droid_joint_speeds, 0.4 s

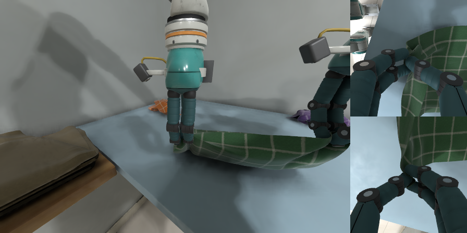R joints 97 77 -71 129 94 -85 75, 388 -201 79, -1 0 -100, 100 0 -1, 0, tips 0 -4 145, 12 3 147, -12 2 146. L joints 126 46 -103 117 -80 63 90, 390 34 52, 0 -1 -100, 100 -4 0, 0, tips 0 4 144, 12 -8 147, -12 -3 144. Torso joints 423. Base. Head 10 22. Camera 193 16 173, 91 16 -38, 17 -98 0

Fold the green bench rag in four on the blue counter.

[0.03, -0.10, 0.00, -0.25, 0.01, -0.06, -0.15, 1.00, 0.000, 0.000, 0.000, 0.000, 0.000, 0.000, 0.000, 0.000, 0.000, -0.02, 0.02, 0.00, -0.16, 0.06, 0.03, -0.17, 1.00, 0.000, 0.000, 0.000, 0.000, 0.000, 0.000, 0.000, 0.000, 0.000, 0.001, 0.000, 0.000, 0.000, 0.00, 0.00]
